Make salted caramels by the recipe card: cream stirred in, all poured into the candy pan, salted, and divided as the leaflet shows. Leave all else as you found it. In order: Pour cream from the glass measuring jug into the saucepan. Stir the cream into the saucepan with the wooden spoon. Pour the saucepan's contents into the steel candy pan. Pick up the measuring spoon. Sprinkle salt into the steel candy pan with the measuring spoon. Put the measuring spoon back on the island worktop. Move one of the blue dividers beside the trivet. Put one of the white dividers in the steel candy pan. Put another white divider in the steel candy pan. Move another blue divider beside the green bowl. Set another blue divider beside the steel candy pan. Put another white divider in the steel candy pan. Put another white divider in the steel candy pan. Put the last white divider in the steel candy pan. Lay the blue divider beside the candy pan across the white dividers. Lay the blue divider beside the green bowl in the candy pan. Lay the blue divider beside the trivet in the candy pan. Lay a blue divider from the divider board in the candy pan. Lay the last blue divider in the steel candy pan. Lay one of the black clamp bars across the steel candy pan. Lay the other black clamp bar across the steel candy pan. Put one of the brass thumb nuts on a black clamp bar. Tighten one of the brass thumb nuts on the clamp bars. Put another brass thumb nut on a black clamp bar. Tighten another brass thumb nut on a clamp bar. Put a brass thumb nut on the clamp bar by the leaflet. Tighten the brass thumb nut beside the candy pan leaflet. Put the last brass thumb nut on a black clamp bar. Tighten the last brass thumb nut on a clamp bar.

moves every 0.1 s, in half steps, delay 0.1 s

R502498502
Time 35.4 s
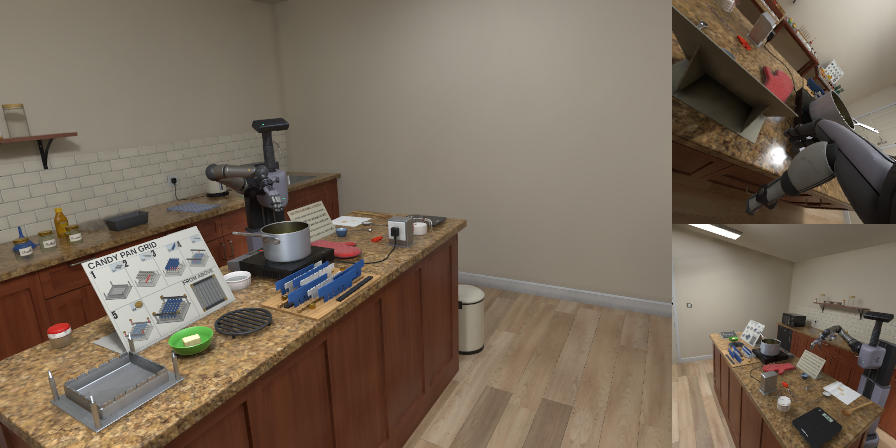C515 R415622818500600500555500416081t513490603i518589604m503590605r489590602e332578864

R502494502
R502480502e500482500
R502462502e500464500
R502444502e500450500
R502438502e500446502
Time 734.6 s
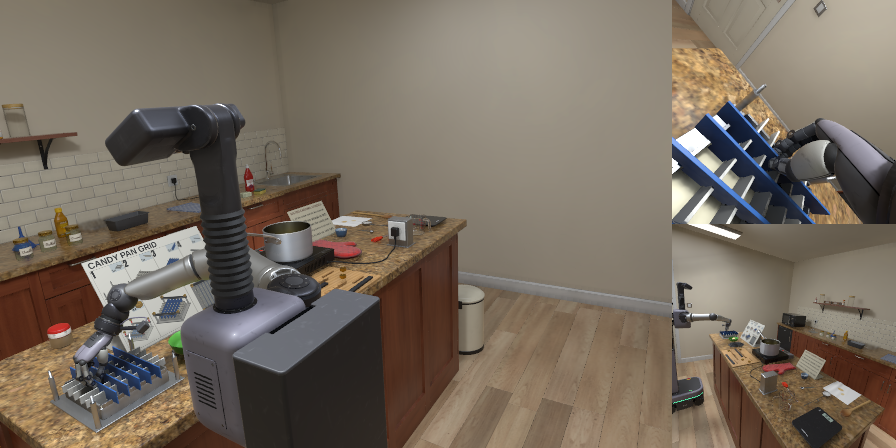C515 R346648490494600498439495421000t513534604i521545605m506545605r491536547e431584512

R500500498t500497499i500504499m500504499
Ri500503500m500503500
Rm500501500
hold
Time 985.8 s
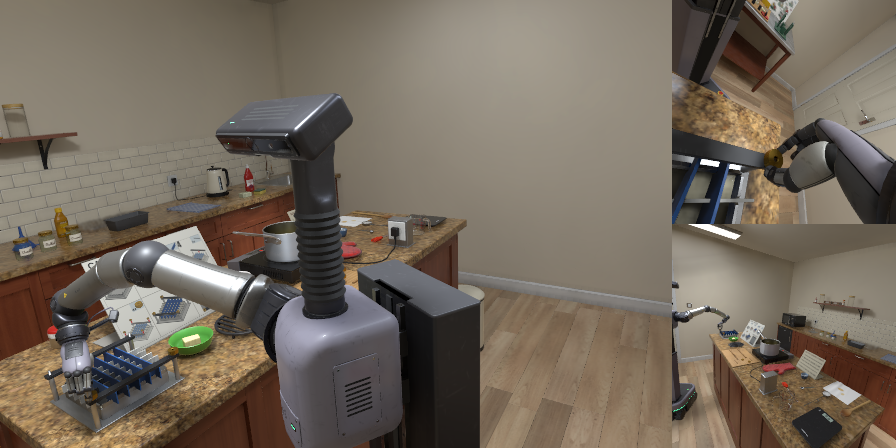C515 R355640468500600500541500409010t513524604i513556605m506537562r492534555e404568460

hold
Rt502517494i502484495m500500497r500500498
Rr500500498
R504498498502514500500m500500497r500500498
R502498498502538500500
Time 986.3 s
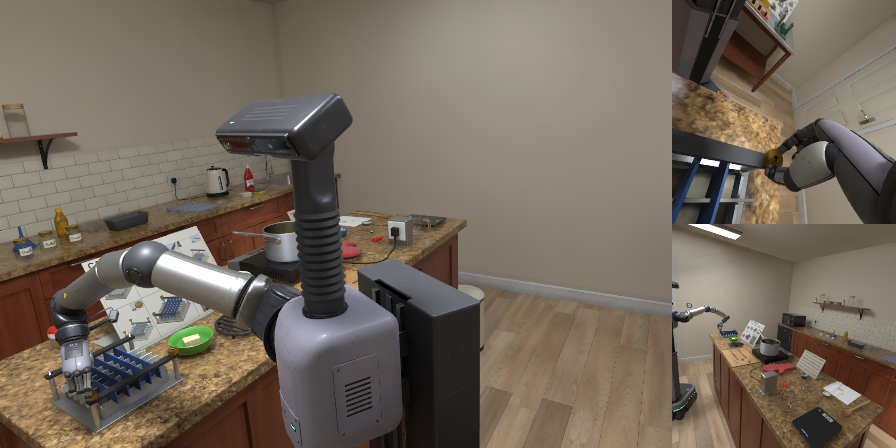C515 R355640468500600500541500409009t512525604i513555605m506537557r492534551e404568460

R502498498500562500500m500500498r500500498
R502498498500574502500
R502498498500576502500m500500498r500500498
R502498498500576500500
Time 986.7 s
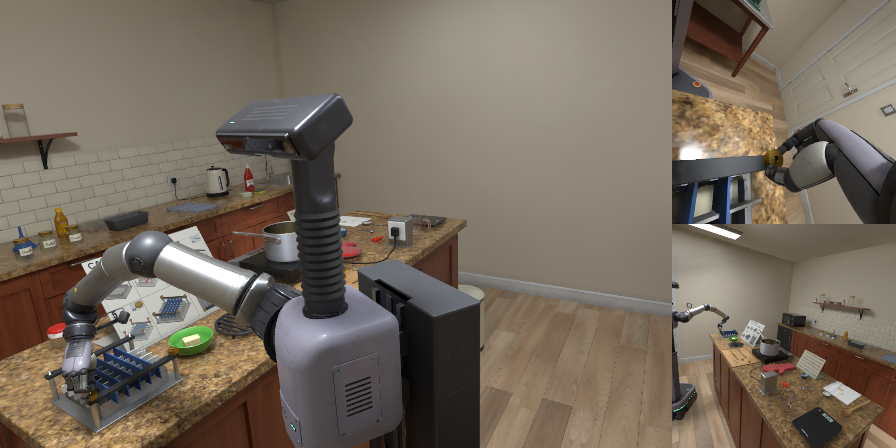C515 R355641468500600500511500401009t512525604i513555605m506537555r492534549e407562461

R502498498500576500500e526454497
R502498498500576500500m500501499r500501499
R502498498500576500500
R502498498500576500500
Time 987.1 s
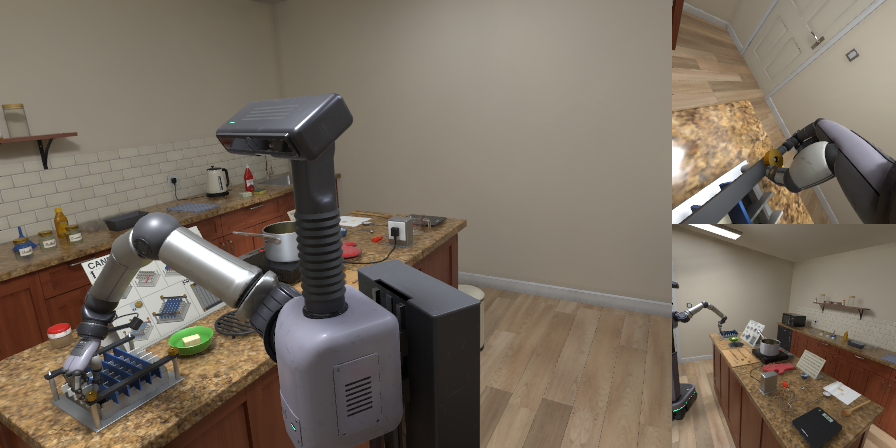C515 R355640468500600500464500407009t512524604i513554605m506537553r492534548e411553460

R502498498500576500500e526460481
R502498498502576500500t504518494r499501499
R502498498502576500500
R502498498500576500500e523470476
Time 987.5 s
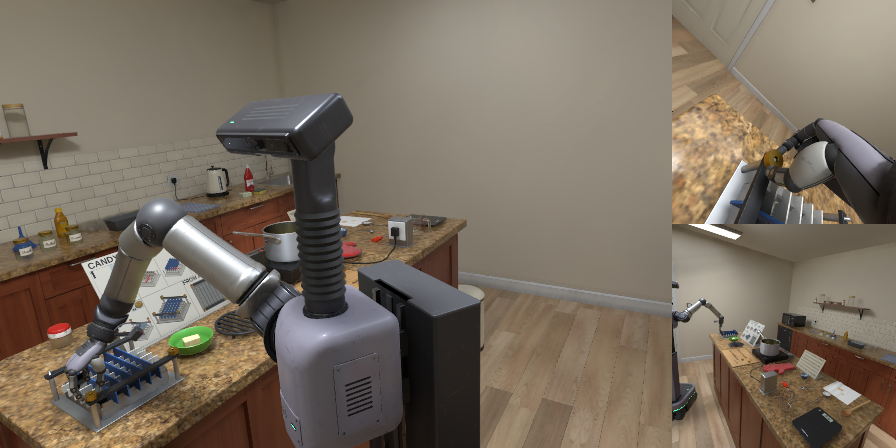C515 R355641468500600500425500434009t512524604i513554605m506538553r492535547e416546456

R502498496500576500500
R502498496500576500500
R500498496502576500500
R500498496502576500500
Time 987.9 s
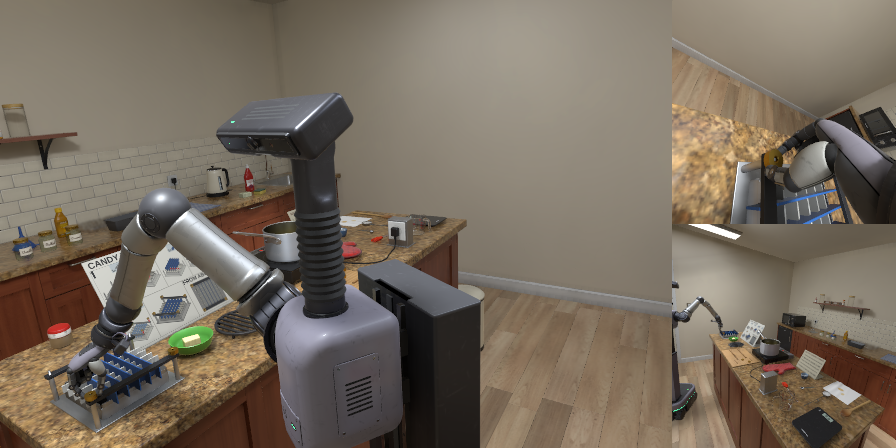C515 R355641468500600500403500477009t513524604i513554605m506538553r491536546e419541451

R500498496500576500500
R500498496500576500500
R500498496500576500500
R500498496502574500500
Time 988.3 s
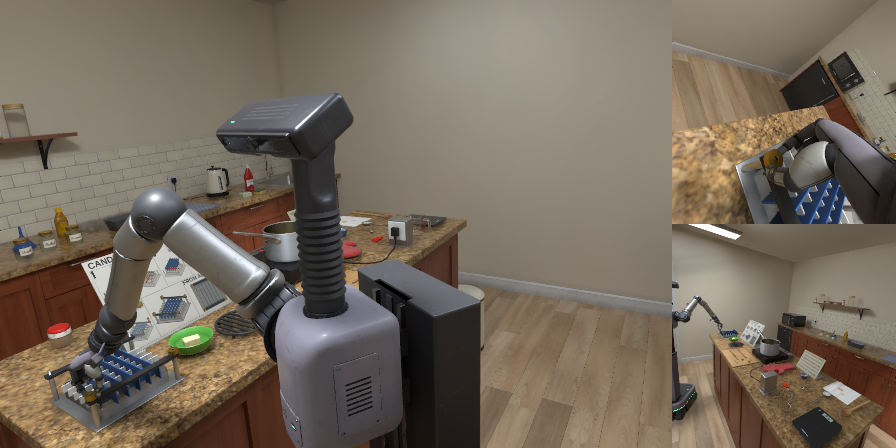C515 R356640468500600500403500524009t513524604i513554605m506538553r491536546e420540441

R500498496502576500500
R500496496502576502500
R500496496500576502500
R498498496500576500500e490516485
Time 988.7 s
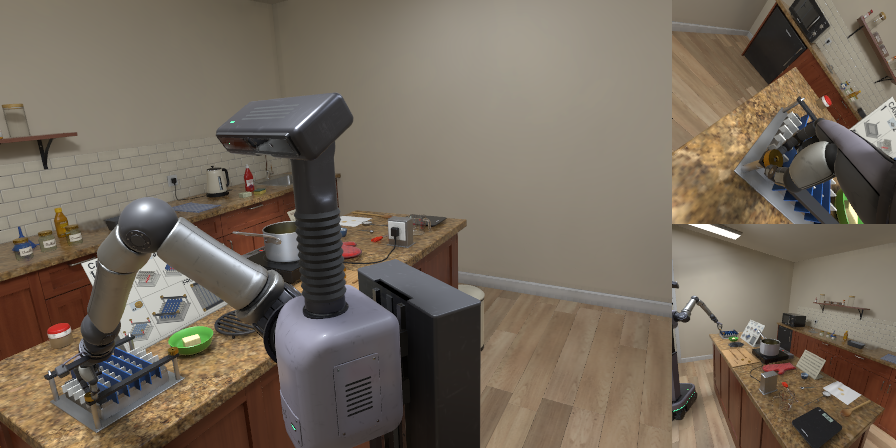C515 R356640468500600500425500566009t513524604i513554605m506538553r491536546e420542430

R500498498500576500500
R500498498500576500500
R500498498500576500500
R500498498500576500500
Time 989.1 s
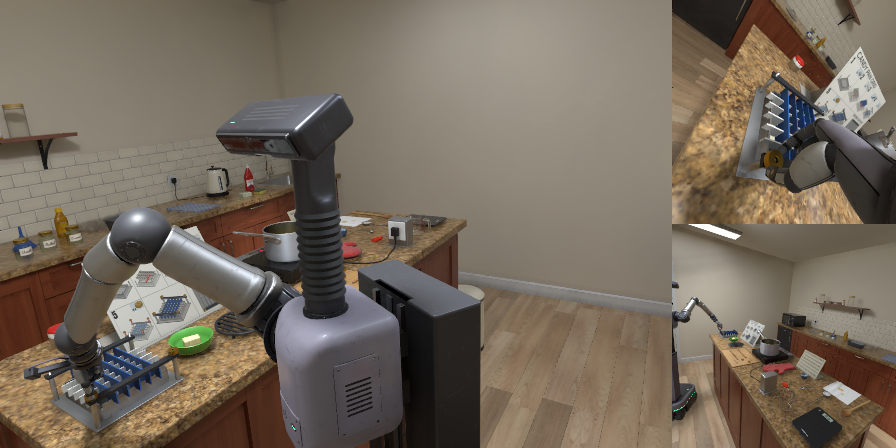C515 R356641468500600500464500593009t511524604i513555605m506538553r491536546e417546427

R498498498500576500500e472534503
R498498498500576500500t508517495
R498496496500562500500
Rt511517495
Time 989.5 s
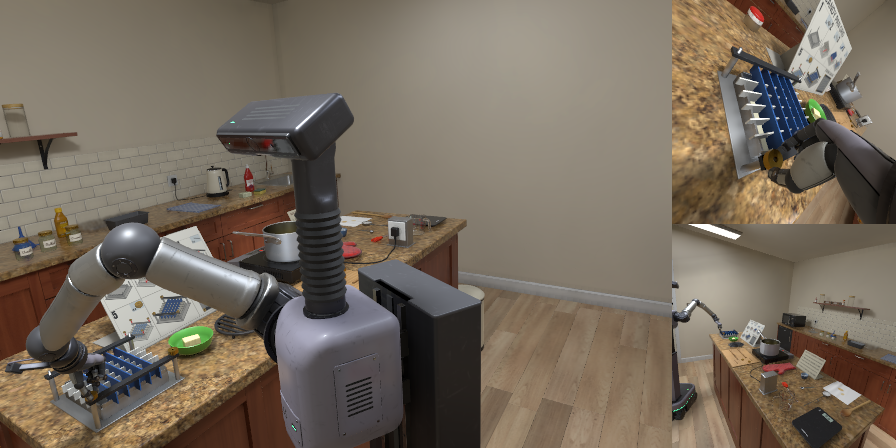C515 R356641468500600500511500599008t508525603i513554605m506538553r491536546e412552427

R496496498
hold
Rt512516495
R500498498500500500500
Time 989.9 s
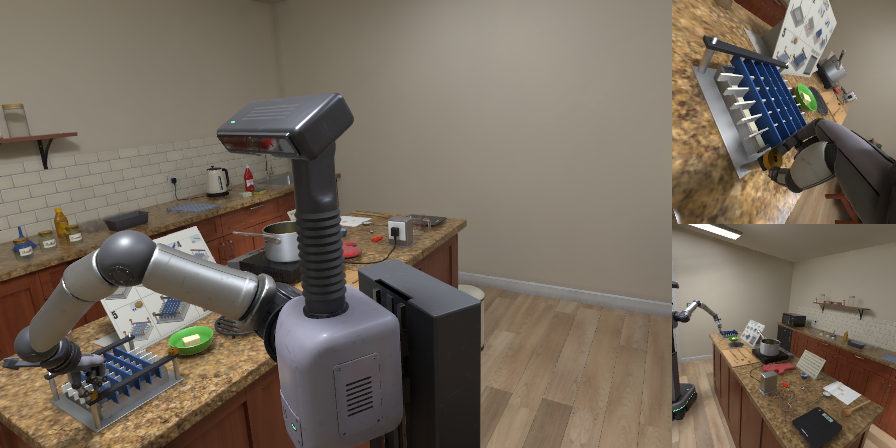C515 R356641468501600500527500596007t508526603i513554605m506538553r491536546e411554428

hold
R500498498t513517494
hold
hold
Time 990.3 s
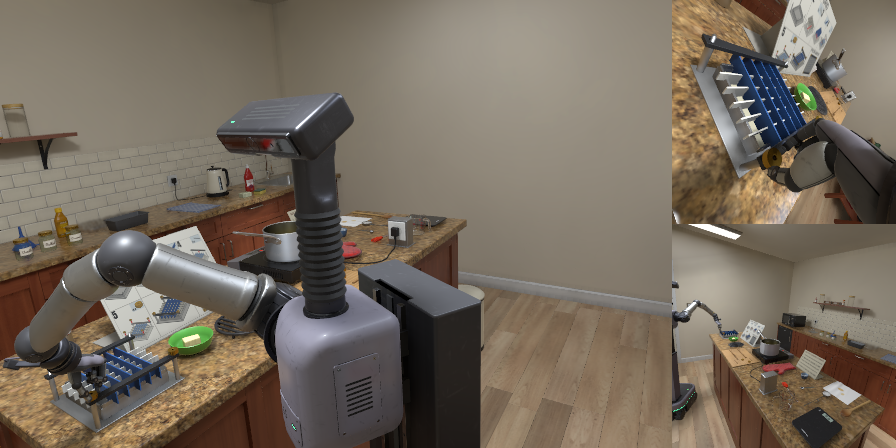C515 R357641468501600500527500596008t509526604i513554605m506538553r491536546e411554428

Rt508512497i501490497
Rt502503499i500497499
Rt499499500i500501500
Rt500498500i500502500
Rt501496500i500503500
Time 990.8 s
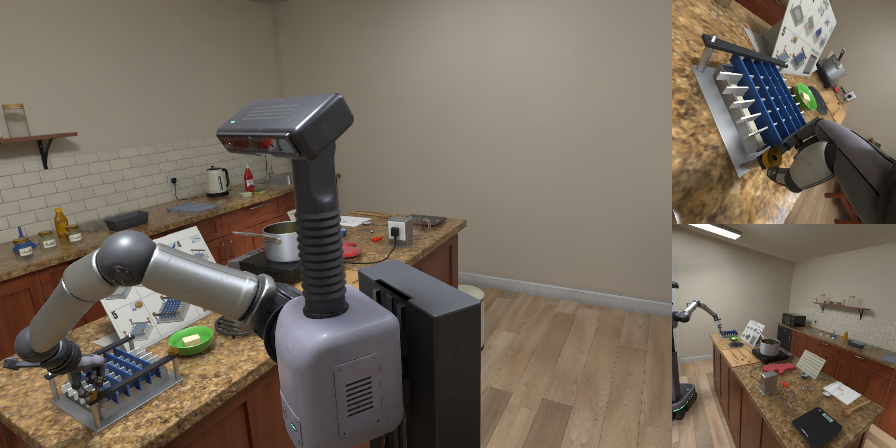C515 R356641468501600500527500596009t509525604i513555605m506538553r491536546e411554428

Rt502495500i500504500
Rt503492500i500507500m500499504r500499504
Ri500504500m500500505r501498506
Rm499500505r501498506
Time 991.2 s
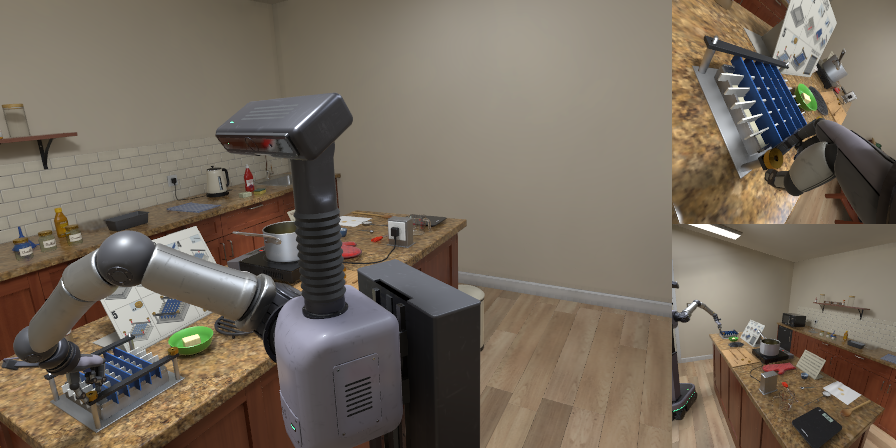C515 R356641468501600500527500596017t510519604i513560605m506538554r491536547e411554428

Rt501499501m499500505r500499505
R502498498500494500500
R502498498500468500500i500501500m500499503r500500502
R502500498500440500500m500500501
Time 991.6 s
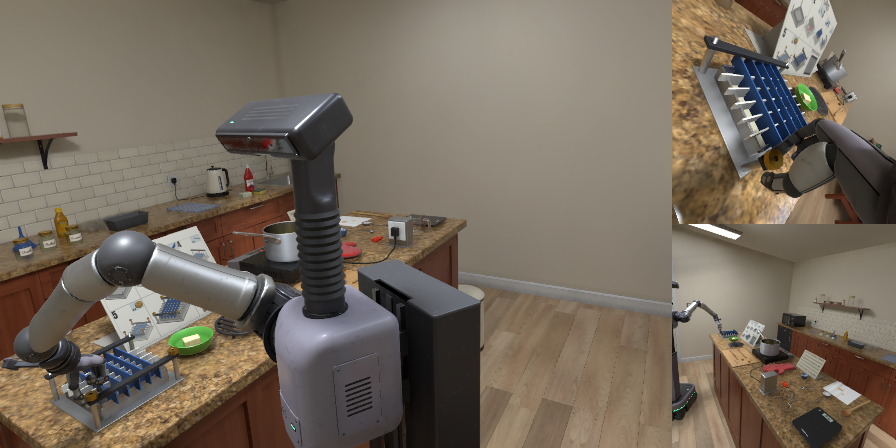C515 R356641468501600500526500597022t512516604i513562605m505537560r491534554e411554428

R502500498500422500500m500500501
R502498498500418502500m500500501
R500498498500416502500
R498500498500416502500
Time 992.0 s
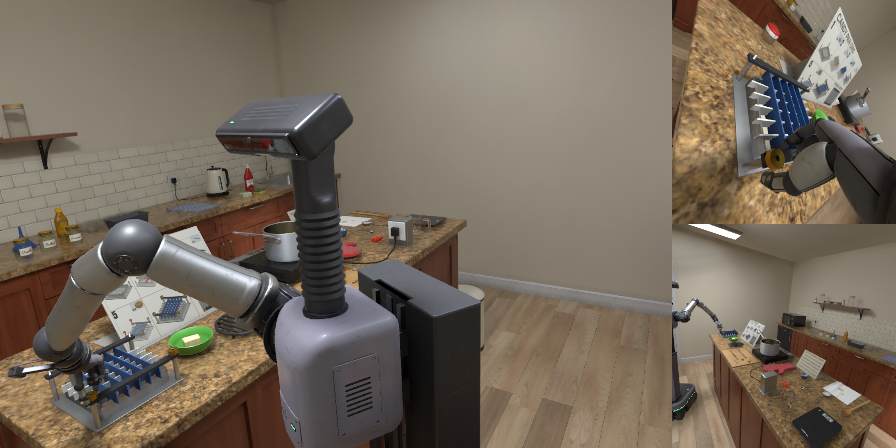C515 R356641468501600500484500599022t512516605i513563605m505537562r492534555e415548426

R498500498500416500500
R500498500500418500500
R500498500500418502500
R500498500500418502500
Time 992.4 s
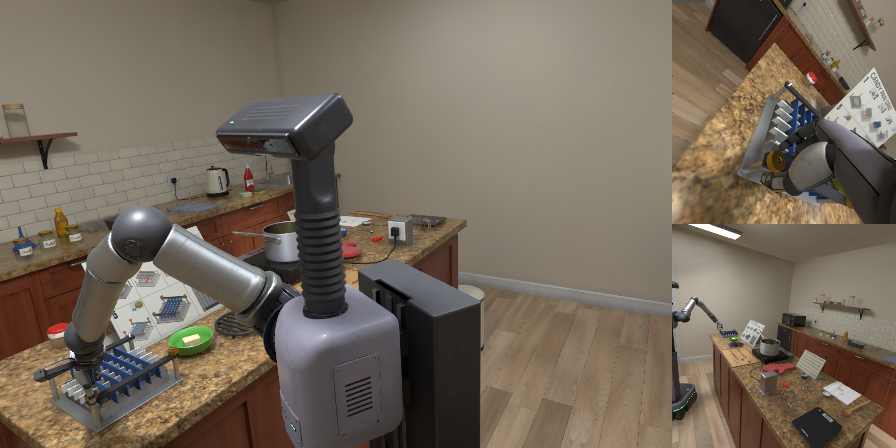C515 R355641468501600500437500577022t512516605i513563605m505537562r492534555e419544428

R498498500500416502500e501488548
R498498500500422502500
R500498500500448500500
hold
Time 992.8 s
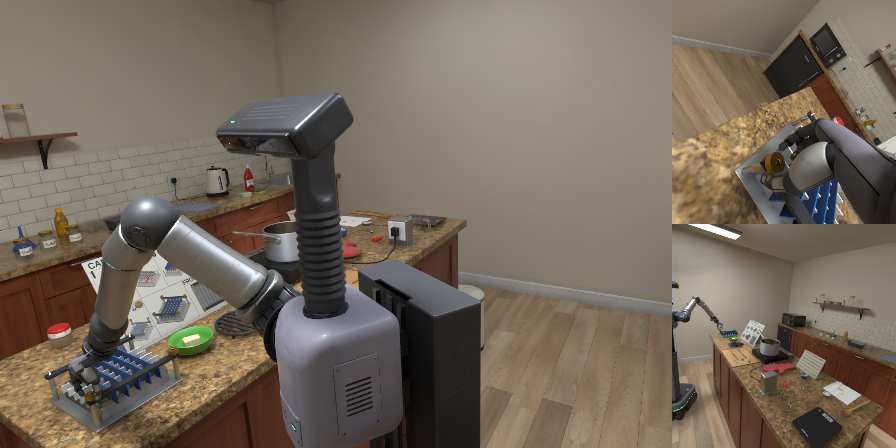C515 R355641468500600501407500536022t512516605i513563605m505537562r492534555e419541436

hold
hold
hold
hold
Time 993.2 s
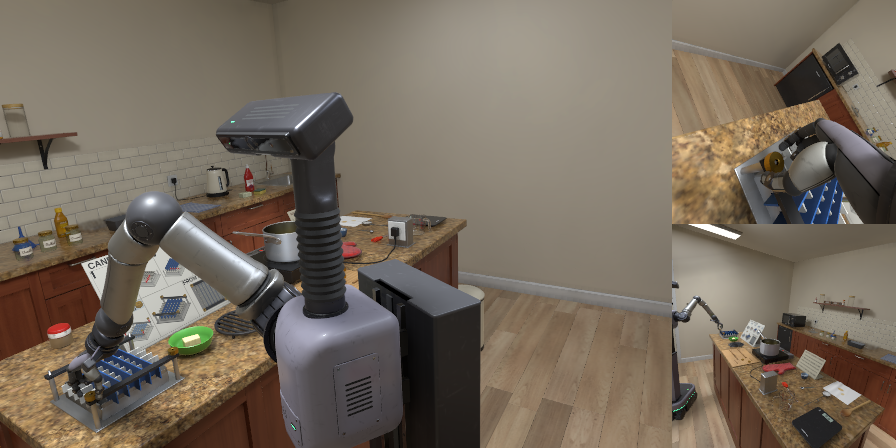C515 R355641468500600501403500526022t512516605i513563605m505537562r492534555e419541439

hold
hold
R500498500
hold
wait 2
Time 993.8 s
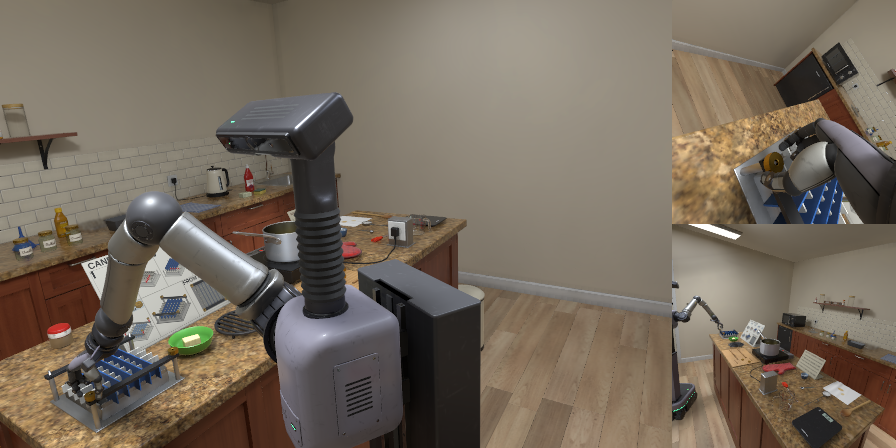C515 R354641468500600501404500526022t512516605i513563605m505537562r492534555e419541440

Rt501502500
Rt501506500i500496501
hold
Rt500501500i500495500
Ri500493500
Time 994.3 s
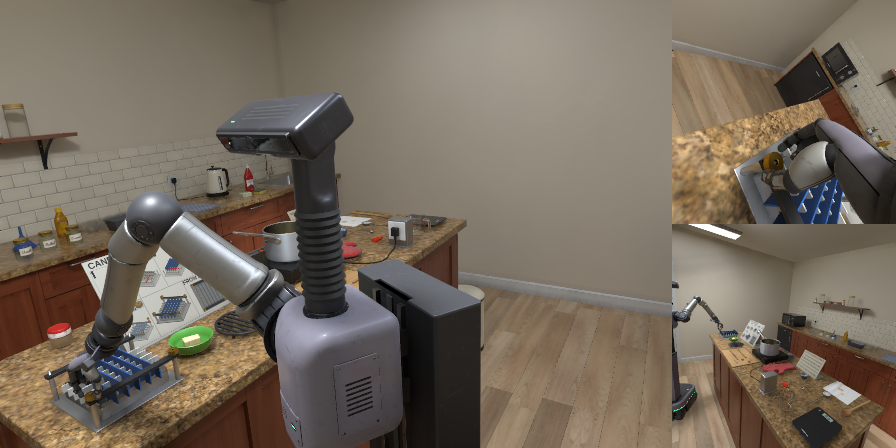C515 R354641468500600501404500526018t513519605i513560606m505537562r492534555e419541440

R500500498i500493500
Ri500494500
Ri500493500
Ri500493500
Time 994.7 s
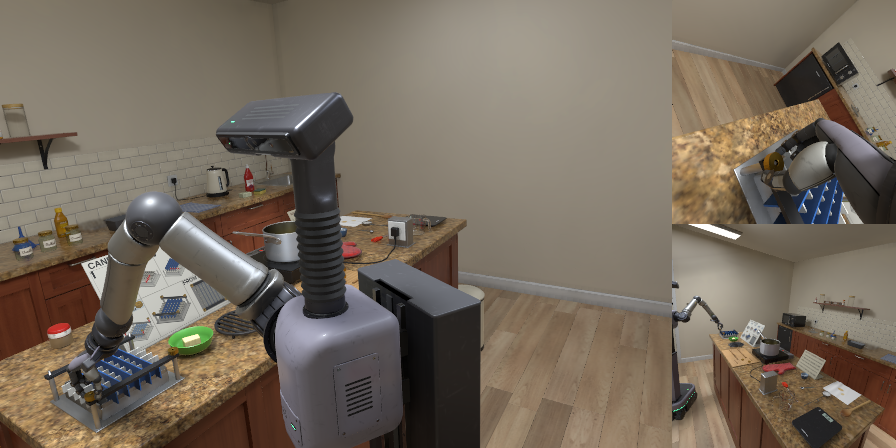C515 R354641468500600501404500526015t513518605i513553606m505537562r492534555e419541440

Ri501493500
Rt500507499i501494498
Rt501515497i502488495m500500498r500500498
Rt502522494i503482491m500500497
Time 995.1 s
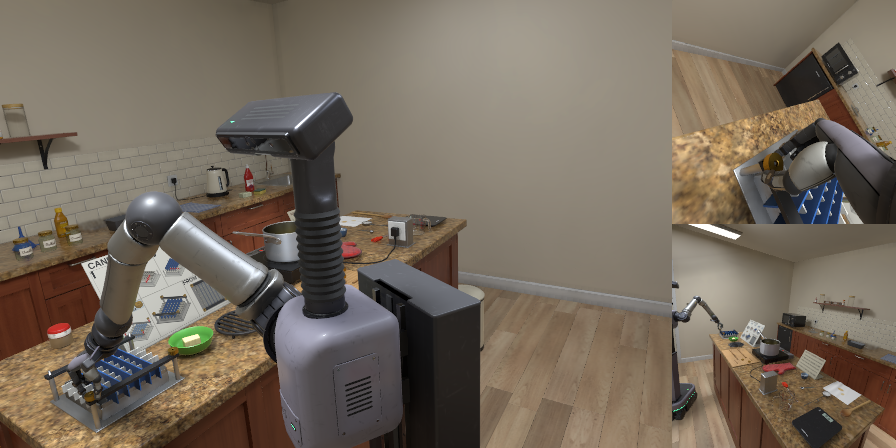C515 R354641468500600501404500526013t512518605i513549606m505537562r492534555e419541440

R502498498i504481491r500500497
Rm500500497
R502498498500512502500r500500498
R502498498498530502500m500500497r500500498
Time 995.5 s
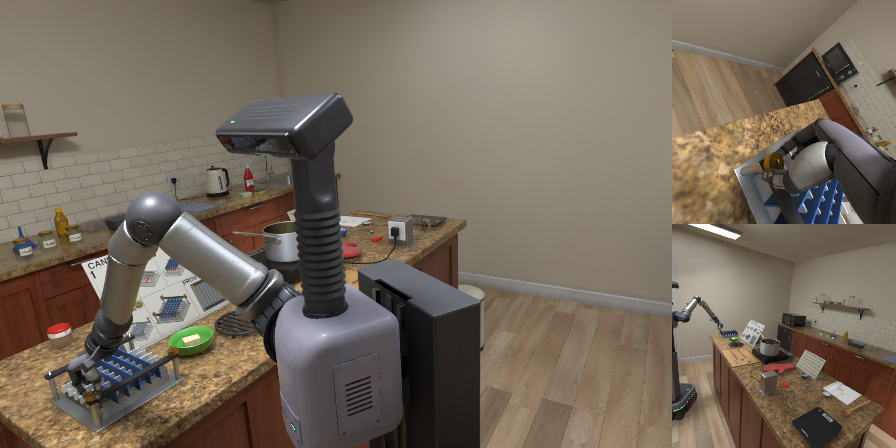C515 R354641468500600501404500527011t513519605i513549605m505537559r492534552e419541440

R502498498500546500500r500500498
R502496498500554500500
R504498500500556500500m500500498r500500498
R504498500500556500500
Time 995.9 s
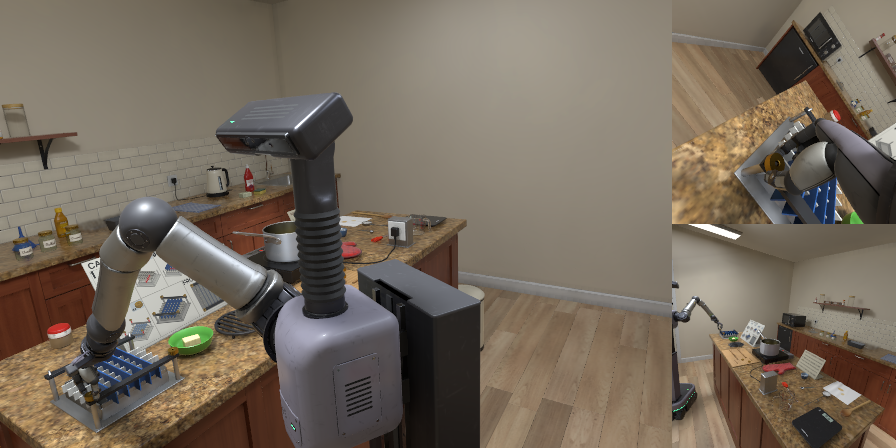C515 R354641468500600500415500552011t509520604i513549605m505537556r492534550e419542434

R504496500500556500500t508520495i503482493m500500498r500501498
R506496501500556500500t510520495m500500498e496510483
R506496499500548500500t512520495
R502498498500536500500
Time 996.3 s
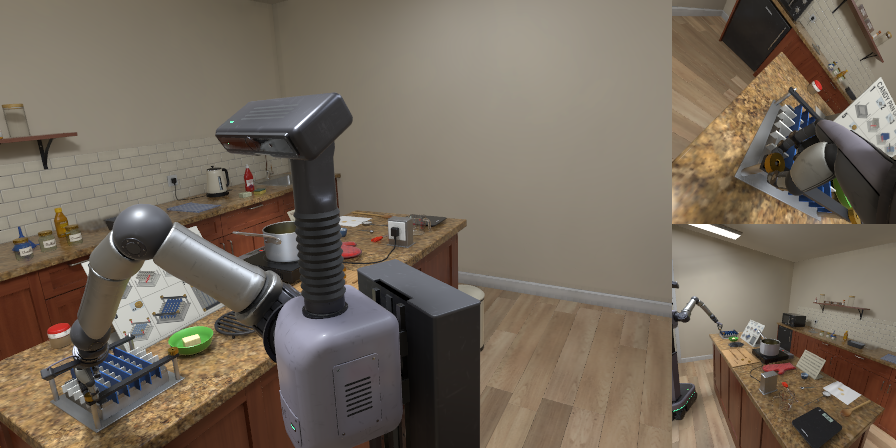C515 R355641469500600500437500578009t506521604i518548606m505537554r492535548e418544429

R502498498500526500500t514518495i498481491m500501499r500501499
R502498498500520500500
R502498498500518500500t517519494
R502498496500518500500
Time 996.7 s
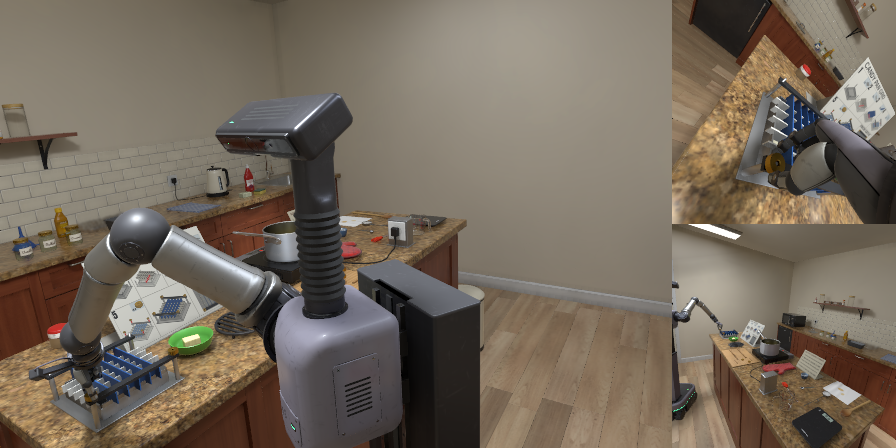C515 R355641469500600500451500587009t505521604i517548606m505538553r492536547e417545428

R502498498500496500500
hold
hold
hold
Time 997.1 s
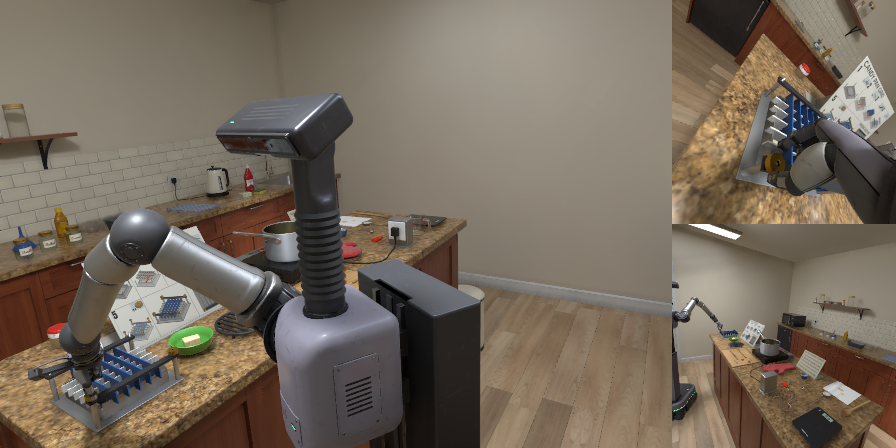C515 R355641469500600500450500587010t506521604i517548606m505538553r492536547e417545428

hold
Rt510512498i499488495
Rt502502500i500498499
Rt500499500i500501500
Rt501498500i501502500
Rt502496500i501503500
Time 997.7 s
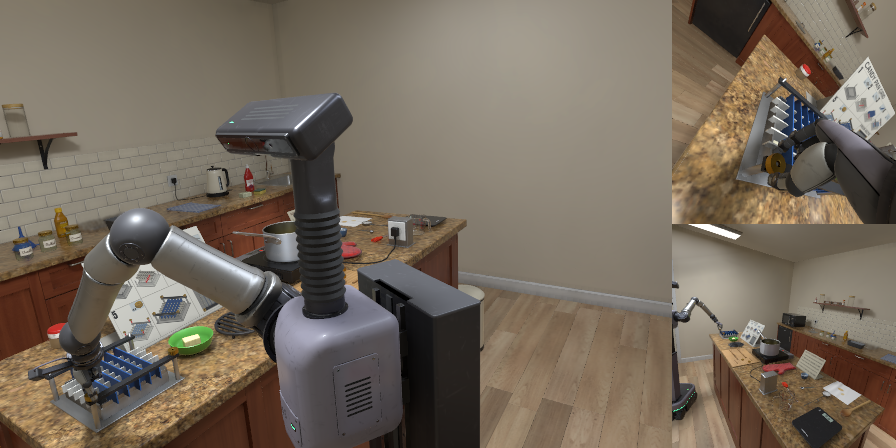C515 R354641469500600500450500587012t504519604i517550606m505538553r492536547e417545428

Rt503494500i500508500m500499501r500499501
Rt505490500i499516499m500499504r500499504
Rt505496501i497512500m500500505r500499506
Rt504500501i497506500m500500505r500499506
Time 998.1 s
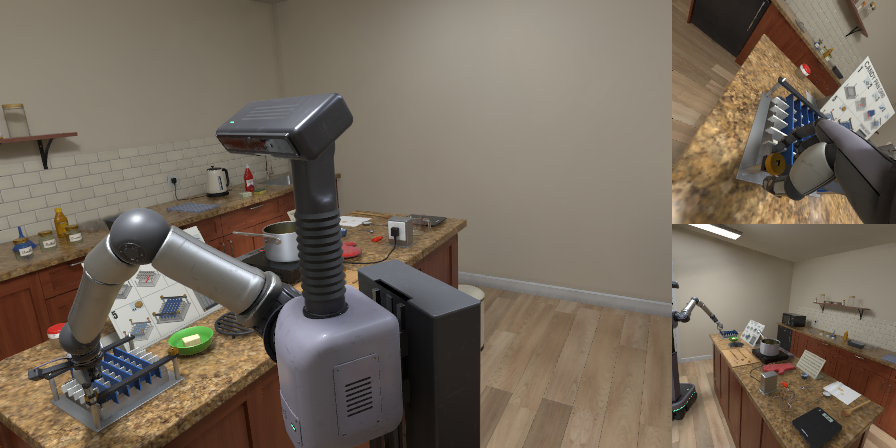C515 R355641469500600500450500587025t509512604i517562606m505537555r492535549e417545428

Ri497501500m500500505r500499504
R502492498t502502500m500499504r500500503
R502482498m500499503
R502464498i499500500r500500501
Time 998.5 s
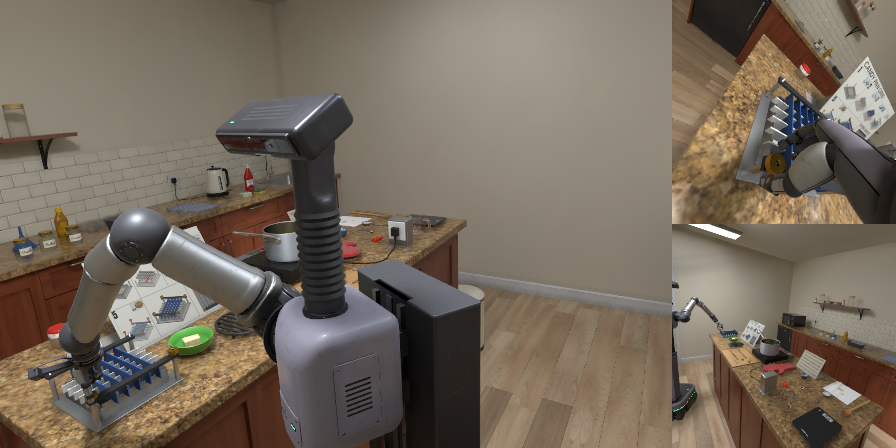C515 R355641469500600500450500587025t512513605i513565606m505537561r492534555e417545428

R501438494500496500500m500500501
R494428481500486500500
R480444458500468500500
R467470436500450500500
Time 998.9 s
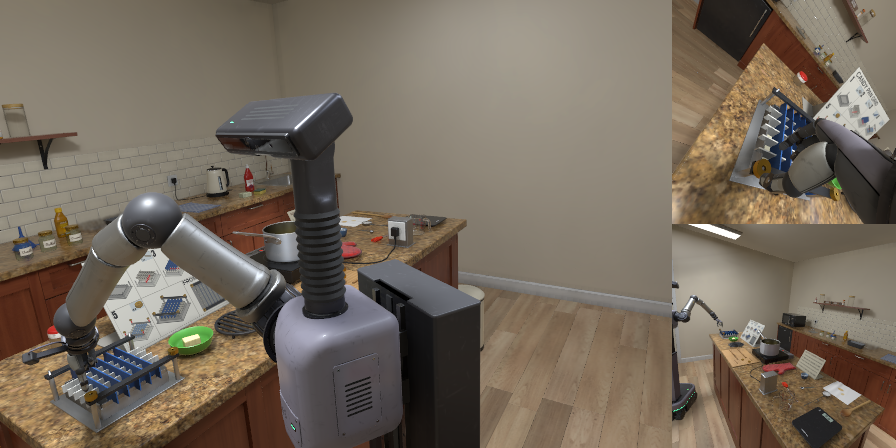C515 R354631467500600500446500584024t512514605i513565606m505536562r492534555e422540431

R458488423500440500500
R456496419500438502500
R458498419500438502500
R465498430500446502500
